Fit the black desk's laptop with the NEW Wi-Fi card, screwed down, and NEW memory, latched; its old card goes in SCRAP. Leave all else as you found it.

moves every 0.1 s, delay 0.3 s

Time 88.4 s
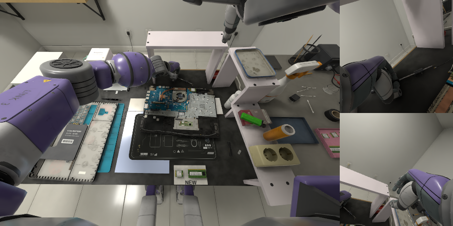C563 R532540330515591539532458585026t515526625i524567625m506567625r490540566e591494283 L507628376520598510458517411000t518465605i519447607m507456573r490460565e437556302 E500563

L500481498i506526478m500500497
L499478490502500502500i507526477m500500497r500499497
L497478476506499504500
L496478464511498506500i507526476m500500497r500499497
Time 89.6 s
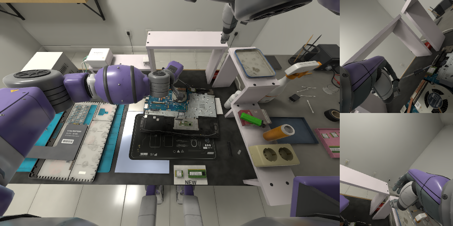C563 R532542331517592535538461584026t515526625i524567625m506567625r490540566e589494285 L504606355501588548453543423000t517463605i519447608m507456563r490458556e419558296 E500563

R498510510490515499500e476494510 L514487494523511515500
R498510510490515499500e477497510 L515488495521514516500
R498511510490515500500e476497509 L515490495521515516500
R498511510490514500500e476497508 L516492495520515516500
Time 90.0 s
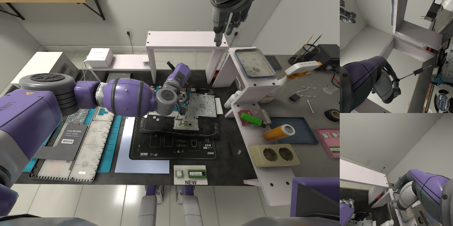C563 R531546334524596516555473579026t515526625i524567625m506567625r490540566e578491291 L509598351492562578436557448000t517463605i519447608m507456563r490458556e423561297 E500563

R498510510490514499500e475497507 L517493494518516517500
R499511510490515499500e475501508 L519494496516517518500e505480510
R499511511490515500500e476506509 L520496499513518519500e506475511
R499511511489515500500e475507509 L521497500511519521500e507472511
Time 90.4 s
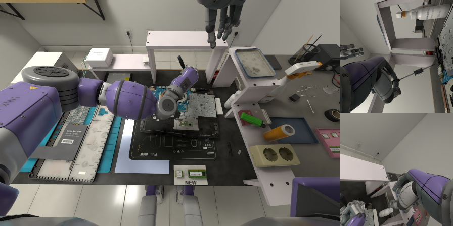C563 R531551338526596495572485568026t515526625i524567625m506567625r490540566e568490295 L516592350500533594416551482000t517463605i519447608m507456563r490458556e426557299 E500563

R499511510490514499500e475510509 L521500500509518521500e509472510
R499509508492512499500e480513509 L519500499507516519500
R500507506494509500500e487512507 L514501499505512514500
R500504503497505500500 L508501499503507508500
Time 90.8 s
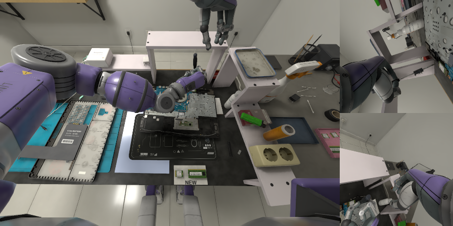C563 R530556342523594473586494551026t515526625i524567625m506567625r490540566e557492299 L525589349519514597404525515000t517463605i519447608m507456563r490458556e428548303 E500563

hold
R500500500500500500500
hold
hold
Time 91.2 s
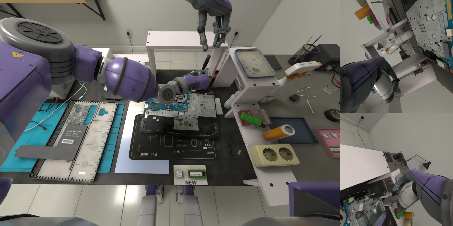C563 R530559344519590462592498539026t515526625i524567625m506567625r490540566e550497302 L532590348534511593406502534000t517463605i519447608m507456563r490458556e432540306 E500563

hold
L500500501500500499500
L500501501500500497500
L500501501501500494500
L499502501501500492500
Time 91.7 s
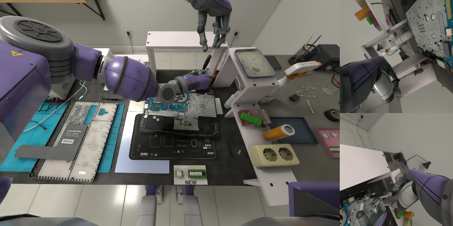C563 R530559344519590462592498539026t515526625i524567625m506567625r490540566e551497302 L532590348534511593406501534000t517463605i519447608m507456563r490458556e432539306 E500563

L499503501501500493500
L499504501501500495500
L500503501501500497500
L500502501
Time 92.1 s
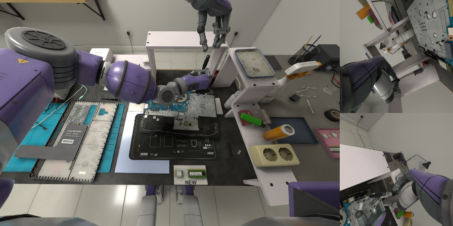C563 R530559344519590462592498539026t515526625i524567625m506567625r490540566e551497302 L532590349535508593406508534000t517463605i519447608m507456563r490458556e431544305 E500563

hold
L500501500
hold
hold
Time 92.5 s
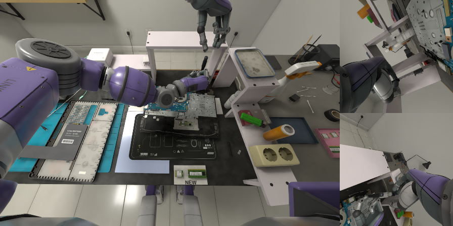C563 R530559344519590462592498539026t515526625i524567625m506567625r490540566e551497302 L532591349535505593407513534000t517463605i519447608m507456563r490458556e431547304 E500563

hold
L500501500
L500502499
L500502499
L500501500
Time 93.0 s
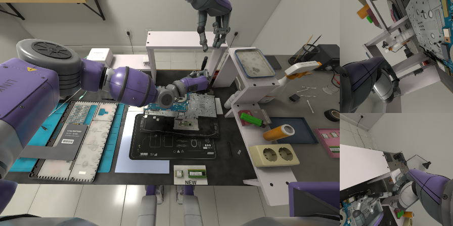C563 R530559344519590462592498539026t515526625i524567625m506567625r490540566e551497302 L532592349535505593407513534000t517463605i519447608m507456563r490458556e431548304 E500563

hold
hold
hold
hold
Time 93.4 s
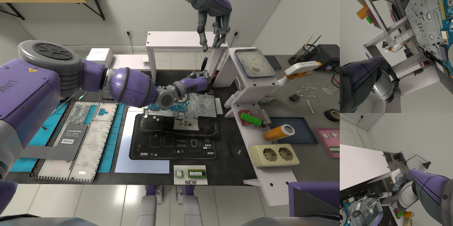C563 R530559344519590462592498539026t515526625i524567625m506567625r490540566e551497302 L532592349535505593407513534000t517463605i519447608m507456563r490458556e431548304 E500563

hold
hold
hold
R500501501502507500500t500503499
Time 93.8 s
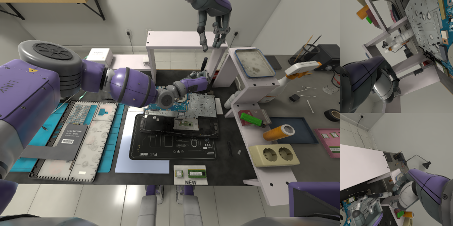C563 R530559344519590462592498539026t515526625i524567625m506567625r490540566e551497302 L532592349535505593407512534000t517463605i519447608m507456563r490458556e431548304 E500563

R500503501504514500500t501512497i499495499m500495498r500500499
R501505502506523499500t500502500i500498500m500498500r500500501 L500501500
R501506503509532499500t500508498i499496499m500496499r500500499e490509504 L500502500
R501507503510536500500t502520493i499490497m500490497r500500497e490505502
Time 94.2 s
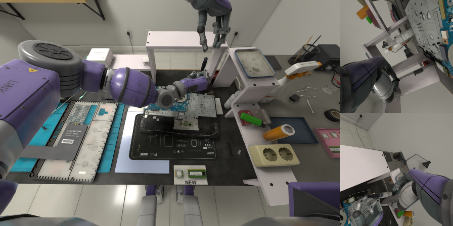C563 R530559344517591462594497535025t515527625i524567625m506567625r490540566e550497303 L532592349535505593407512534000t517463605i519447608m507456563r490458556e431548304 E500563

R500507502510536500500t500501500i500499500m500499500r501500500e492505502 L500501500
R500507502510535500500t499490503i501503502m500503502r500500502e499507502
R501507502510535499500i501506502r500500502e502508503
R501509502508529499500e504508502
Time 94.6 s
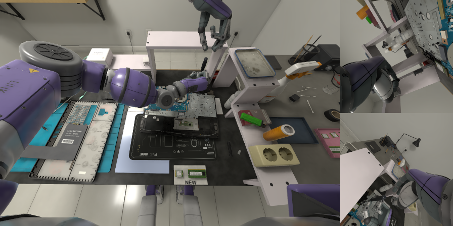C563 R529562345502595469600495491007t516539622i523561624m506561624r490540565e547500304 L532592349535505593407513534000t517463605i519447608m507456563r490458556e431548304 E500563

R500512501506521500500e505508503
R500514501503511500500e504508502
R500516501e501507501
R500517500
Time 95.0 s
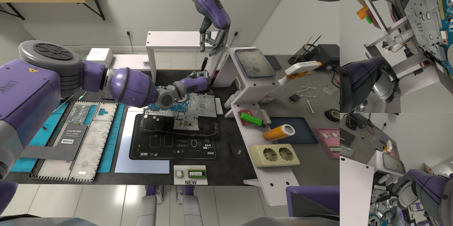C563 R529565347491598485583499444019t515530624i524564625m506564625r490540566e547504305 L532592349535505593407513534000t517463605i519447608m507456563r490458556e431548304 E500563

R500517500500500500500
R501513500
R500509500
hold
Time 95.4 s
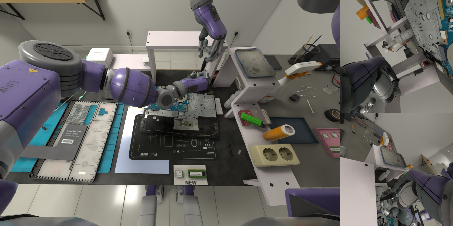C563 R529572347490599489577500436020t515530625i524564625m506564626r490540566e548507306 L532592349535505593407513534000t517463605i519447608m507456563r490458556e431548304 E500563

R500501501
R500500501
hold
hold
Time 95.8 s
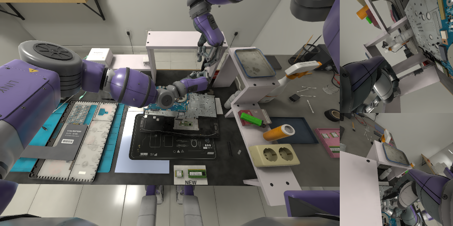C563 R529576347490599489577501436020t515530625i524565625m506564626r490540566e548509306 L532592349535505593407513534000t517463605i519447608m507456563r490458556e431548304 E500563

R501500500t500506500i500495500m500495500
R501501501
R501501501t500506500i500495500m500494500
Rt500505500i500501500m500500499
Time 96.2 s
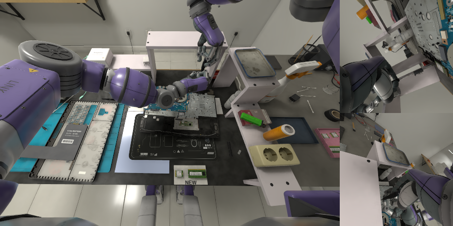C563 R529576347490599489577501436020t515530625i524565625m506564626r490540566e548509306 L532592349535505593407513534000t517463605i519447608m507456563r490458556e431548304 E500563

Rt500505500
Rt500505500
Rt501504498i499495499m500495499
Rt501512495i498489497m500489497r500500497
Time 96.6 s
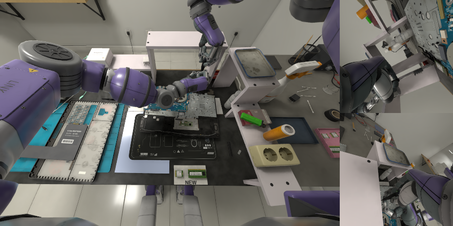C563 R529576347490599489577500436009t515536625i524561626m506560626r490540566e548510306 L532592349535505593407513534000t517463605i519447608m507456563r490458556e431548304 E500563

Rt502521490i497485495m499486494 Lt504480487i505522483m500499500r500499500
R500501500t502517493i498490497m500490496r500500497 Lt502493496i502508495r500499500
R500503500i499492497m500492496r500500497 Lt500501500i500499500m500501500r500501500
R500503500500500501500t502515494 Lt500501500m500501500r500501500
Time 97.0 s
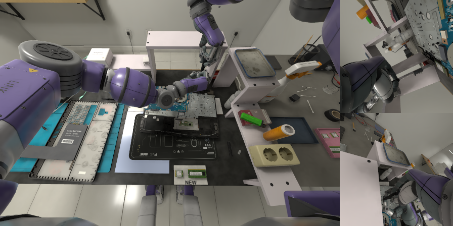C563 R529576347490599489577501436006t515539624i524560625m506560625r490540565e548510306 L532592349535505593407513534000t517463605i519447608m507456563r490458556e431548304 E500563

R500504501499498501500t502517493i498491497r500500497 Lt500502500i499498500
R500504501499490500500t502519492i498490497m499491496r500500497 Li499498499
R499503500500480500500t502522490i497489496m499490495 L500500501500500501500t500506500i499493499m500500502r500500502
R498503499500468500500t502522490m500489495r500501497 L500498501499500508500t500506501i499492499m500500506r500501505
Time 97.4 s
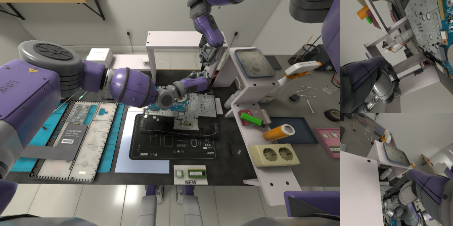C563 R529577348490599489577501436004t515539624i524559625m506558625r490540561e548510307 L532592349535505593407513534000t517464606i519445609m507456563r490458556e431548304 E500563

R498503498500459499500i497488495e505480495 L501496500498500514500t500503501i499494500m499500508r500502506e504473508
R498503498500454499500e513483494 L501497500498500511500r500502506e504477506
R499503498499453500500r500501499 Lm500500505r500501505
R499503498499452500500 Lm500500502
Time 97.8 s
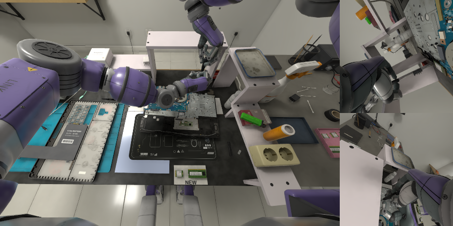C563 R529577347493599486592501460003t516540623i524559625m506558624r490541558e549507306 L532592349535507593406508534007t517470606i518438608m507457565r490458558e431546305 E500563

R498503497500455499500t499520491r500502499 L500500500m500500502
R499503497500462499500 Lm500500502r500500501
R500503498499472500500e523501495
R500503499499486500500
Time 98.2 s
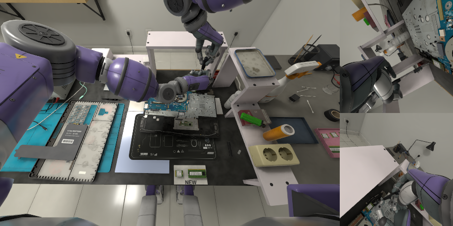C563 R529577347505599485596499527003t518541623i524560625m506557624r490542556e556500303 L532592349534512593406499534009t517470607i518436608m506457573r490460565e432541306 E500563

R500503499500495500500t497520491i497486495m499491496
hold
hold
R501503500
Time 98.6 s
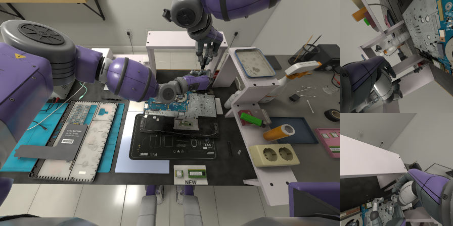C563 R529577346511599488577499563003t518541623i524560625m506557624r490544555e563498301 L532592349534512593406500534009t517470607i518436608m506457574r490460566e432541306 E500563

hold
Rt496520492 Lt500497500i500503500
Lt500495500i500505500
hold
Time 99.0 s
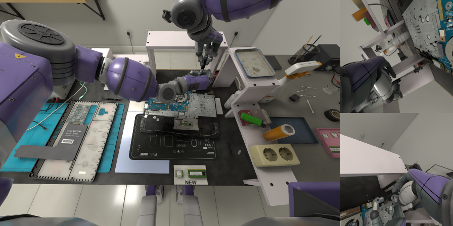C563 R529577346512599489577498564003t517541623i523560625m505557624r490544555e563498300 L532592349534512593406500534009t517470607i518436608m506457574r490460566e432541306 E500563

Li501505500
Lt500503500i501505500
Li500505500
Rt496519491i498486495 Li500505500
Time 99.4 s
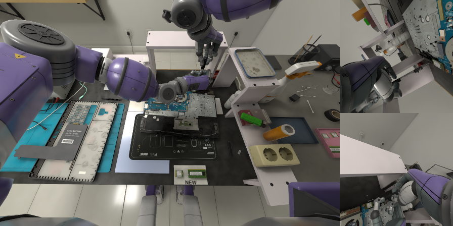C563 R529577346512599489577498564003t517541624i523560625m505557625r490544555e564498301 L532592349534512593406500534003t517466607i518440608m506457574r490460566e432541306 E500563

Lt500500499i500501499
Lt501492496i501507495m500500499r500500499
Lt502482491i503515489m500500497r500500497
Rt495520491 Lt504475484i506522481
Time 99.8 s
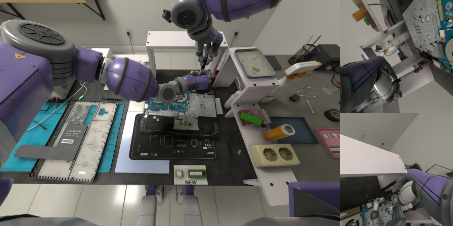C563 R529577346512599489577498564003t517541624i524560625m505557625r490544555e564498300 L532592349534512593406500534003t517469607i519445609m506457574r490460566e432541306 E500563

Lt504474482i506524479m500500497r500500497
Lt504472480i506526478m500500497r500500497
L500502501m500500497
Lm500500497r500499497
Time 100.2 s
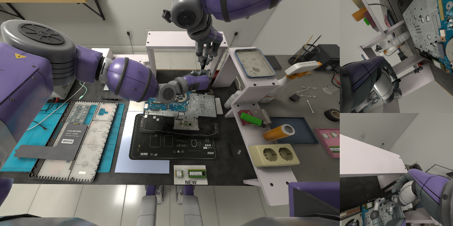C563 R529577346512599489577498564003t516540623i524559625m505557625r490544555e563498300 L532592349534512593406500534000t518465606i519446607m507457572r490460563e432541306 E500563

L500503501i507527477m500500497r500499497
hold
Lt504474479m500500497r500499498
hold
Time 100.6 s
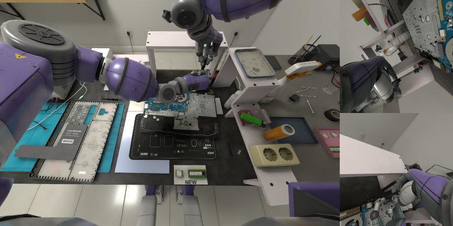C563 R529577346512599489577498564003t515541623i524559625m505558625r490544555e564498301 L532592349534512593406500534000t518464606i519445608m507457568r490460560e432541306 E500563

Rt497515494i498490497m500493497 L500502501
R500502500t499505498i499497499m500497499 Li507527476m500499498r500499499
R501500500t500499500i500501500m500501500
R501499500t500499500i500501500m500501500
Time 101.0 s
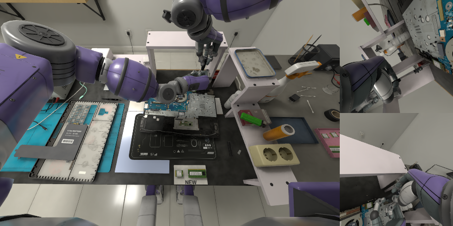C563 R529577346512599489577498564003t515541623i524559625m505558625r490544555e564498301 L532592349534512593406500534000t517464606i519445608m507457565r490458557e432541306 E500563

R500498500t499498500i500501500m500502500
Rt499498500i500502500m500502500
R500499500t500497500i499502500m500503500
Rt500498500i499502499
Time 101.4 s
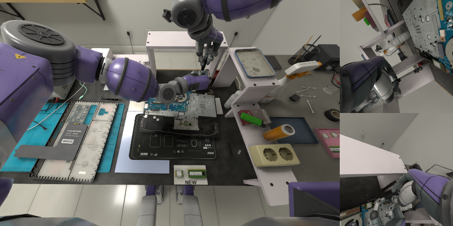C563 R529576346512599489577498564006t515539624i525561626m505559625r490544555e564498300 L532592349534512593406500534000t518463606i519445608m507456563r490457556e432541306 E500563

Rm500502499
Rt501507500i497502500m499497500
Ri496491500
Ri495490500
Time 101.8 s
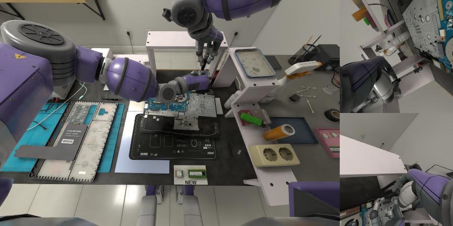C563 R529576346512599489577498564012t515536624i524564626m505562625r490544555e564498300 L532592349534512593406500534000t518464606i519445608m507456563r490457556e432541306 E500563

Rt500506498i496490499
Rt501510497i498486498
Rt502514495i500486497
Rt503517493
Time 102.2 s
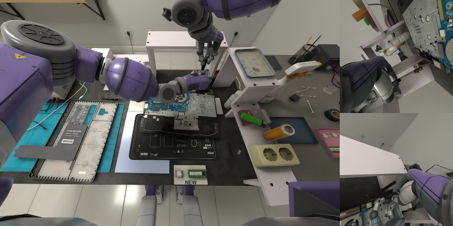C563 R529576346512599489577498564008t515539625i520564627m504560625r490544555e564498300 L532592349534512593406500535000t518463606i519445608m507456563r490457556e432541306 E500563

Rt504520490m500499499
Rt504522488i500486496
hold
hold
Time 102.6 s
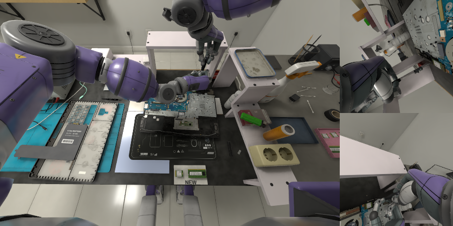C563 R529576346512599489577498564007t515540624i518563628m504560625r490544555e564498300 L532592349534512593406500535000t518463606i519445608m507456563r490457556e432541306 E500563

hold
Rt499501500i501488497m500500501
Ri500496499m500500501
Rt500500499i500501500m500501500
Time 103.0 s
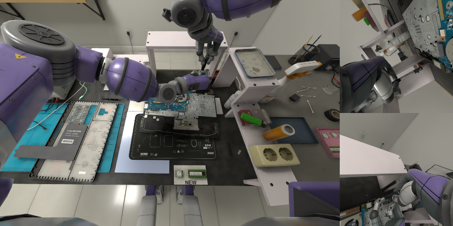C563 R529576346512599489577498564005t516542622i517565628m504560625r490544555e564498300 L532592349534512593406500534000t517463606i519445608m507456563r490457556e432541306 E500563

Rt501501499i499502500m500502499
R501500500t500500499i499502500m500503499
Rt500499500i499502500m500503500 L500502500
R500500500t500495500i500504499m500504500r500499501
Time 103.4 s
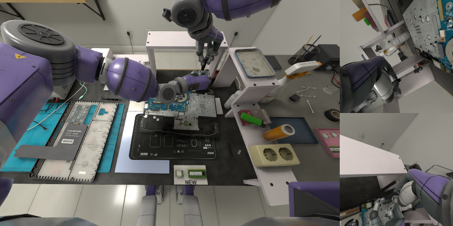C563 R529576346512599489577498564008t515539623i517566628m504560626r490544555e564498300 L532592349534512593406500534000t518463606i519445608m507456563r490457556e432541306 E500563

Rm500501500
Rt500496501i501502499m501499500r500499503
Rt500496501i503498499m501499500r500499505
Rt499496501i505496499m502500500r500499505
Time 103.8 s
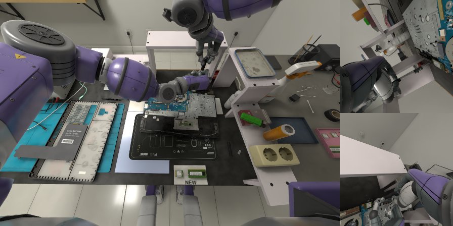C563 R529576346512599489577498564013t516538623i516569628m504564625r490543556e564498300 L532592349534512593406500534000t518463606i519445608m507456563r490457556e432541306 E500563

Ri504496499m501500500r500499505
Rt500498501i503497500r500499505
Ri502497500
Rm501500500
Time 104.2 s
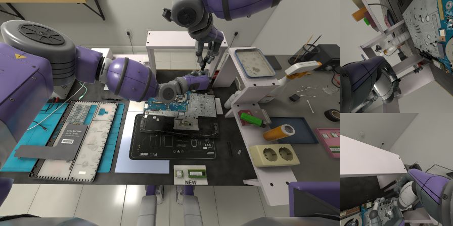C563 R529576346512599489577498564018t515533623i520568626m505564625r490542560e564498300 L532592349534512593406500534000t518463606i519445608m507456563r490457556e432541306 E500563

Ri501497499
hold
Rt500503500i500497499m500498500
Rt500505500i500498500m500496501
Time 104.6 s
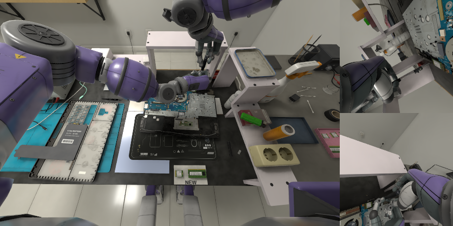C563 R529576346512599489577498564019t515531624i523566626m506564625r490541565e564498300 L532592349534512593406500534000t518464606i519445608m507456563r490457556e432541306 E500563

Ri500499500m500496500
Rt500505500m500500499
Rt500504500m500501500
Rt500504500m500501500
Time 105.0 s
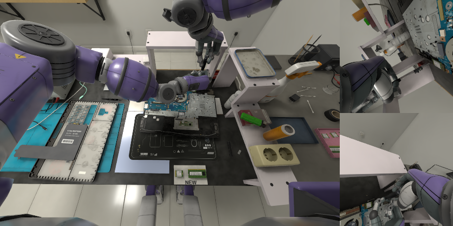C563 R529576346512599489577498564015t515533624i524564626m506562625r490541565e564498300 L532592349534512593406500534000t518464606i519445608m507456563r490457556e432541306 E500563

Rt500504500
Rt500505500
Rt500507497i499494498m500496498
Rt503524488i497485495m499487494r500500498
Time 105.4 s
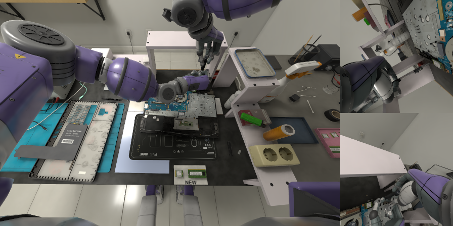C563 R529576346512599489577498564010t515538625i524564626m506562625r490541565e564498300 L532592349534512593406500534000t518464606i519445608m507456563r490457556e432541306 E500563

Rt506539476i496477491m499479490r500500497
Rt507543470i496473488m499479488
Rm498481489r500500497
Rt504539475i496475489m497484491r500500497
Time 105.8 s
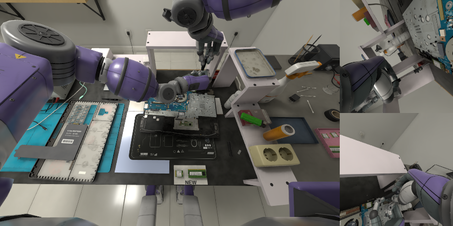C563 R529576346512599489577498564005t516541624i524563625m506560624r490541565e564498300 L532592349534512593406500534000t518463606i519445608m507456563r490457556e432541306 E500563

Rt506542471i499471487m500483490
Rt508544467i500468485m502482489r500500497
Lt504473477i507527477m500499500r500499499
Rt505543468m500483490r500501497
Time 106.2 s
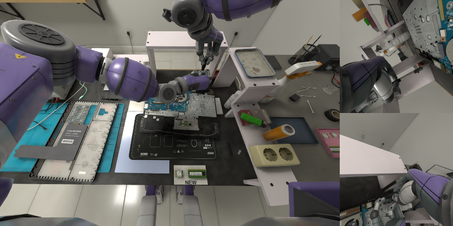C563 R529576346511599489576498565002t515543623i519565625m503556623r490541561e564498300 L532592349534512593406500535000t517464607i519445608m507456563r490457556e432541306 E500563

Rm499490495
hold
Rt507539471i492467484r500501499
Rt507516488i497488494m501494496 Lt506476480
